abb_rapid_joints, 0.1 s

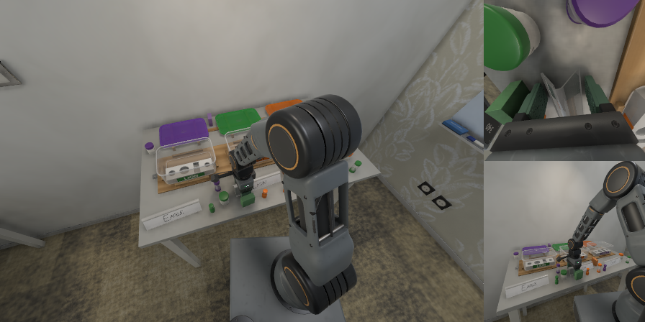R joints -25 22 128 0 31 97, 378 149 4, 0 0 -100, 95 32 0, 65. Torso joints 479. Base. Head -2 52. Camera 15 164 642, 61 -2 -79, -3 -100 0
MoveAbsJ [-25.2,21.5,127.8,-0.1,30.7,96.6], vmax, fine, tool0;
g_MoveTo 64.9;
Set_torso [479.2];
Set_base [0.0,0.0,0.0];
Set_head [-2.0,52.1];

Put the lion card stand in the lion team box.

MoveAbsJ [-25.2,21.9,127.8,-0.2,30.4,96.7], vmax, fine, tool0;
g_MoveTo 49.9;
Set_head [-2.1,52.1];
